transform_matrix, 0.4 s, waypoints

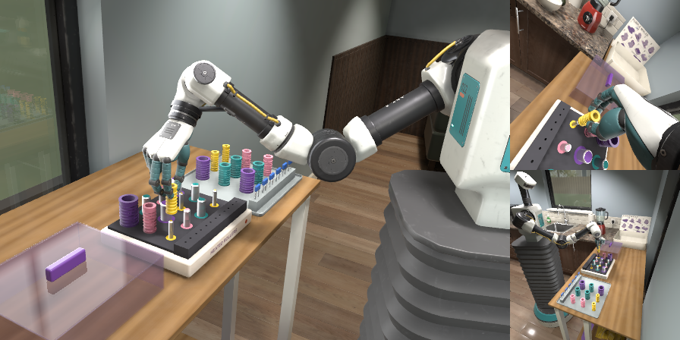R 588 -53 166, 0 0 -100, 37 93 -1, 16, tips 15 31 124, 24 62 126, 6 62 125, -10 42 56, -22 41 51. Base. Camera 352 794 601, 7 -91 -40, -99 -11 7
matrix: -0.929 0.370 -0.005 0.588 0.370 0.929 -0.004 -0.053 0.003 -0.005 -1.000 0.166; gripper: 0.016; thumb: 0.015 0.031 0.124; index: 0.024 0.062 0.126; middle: 0.006 0.062 0.125; ring: -0.010 0.042 0.056; little: -0.022 0.041 0.051
base: 0.000 0.000 0.000

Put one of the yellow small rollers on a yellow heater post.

matrix: -0.929 0.371 -0.003 0.588 0.371 0.929 -0.002 -0.052 0.002 -0.003 -1.000 0.156; gripper: 0.002; thumb: 0.016 0.042 0.121; index: 0.023 0.055 0.124; middle: 0.006 0.057 0.123; ring: -0.010 0.042 0.057; little: -0.021 0.041 0.052
